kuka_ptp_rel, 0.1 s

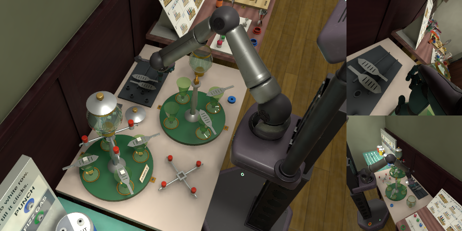R joints 24 55 24 88 103 -54 -57, 598 -168 122, 0 1 -100, 22 -97 -1, 25, tips 17 19 106, 16 75 108, 6 44 74, -10 40 66, -22 40 59. Torso joints 711. Base. Camera 70 818 1335, 25 -53 -81, -89 -45 2

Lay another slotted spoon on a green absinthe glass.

PTP_REL {A1 -1.82, A2 3.94, A3 0.03, A4 -6.38, A5 1.44, A6 -2.64, A7 0.25}
GRIP(25.7)
